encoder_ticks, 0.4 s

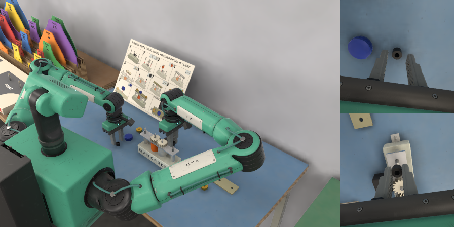R joints 119 45 -104 120 -69 86 -8, 468 -175 997, 0 0 -100, -99 17 0, 17. L joints 101 37 -102 124 95 -81 -15, 450 114 880, 0 0 -100, -99 17 0, 32. Torso joints 526. Base. Camera -426 -755 1924, 67 44 -59, 55 -83 0
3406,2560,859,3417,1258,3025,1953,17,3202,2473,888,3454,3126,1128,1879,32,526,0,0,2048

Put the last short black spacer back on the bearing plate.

3400,2561,857,3421,1251,3021,1956,12,3185,2472,878,3455,3103,1139,1884,32,526,0,0,2048
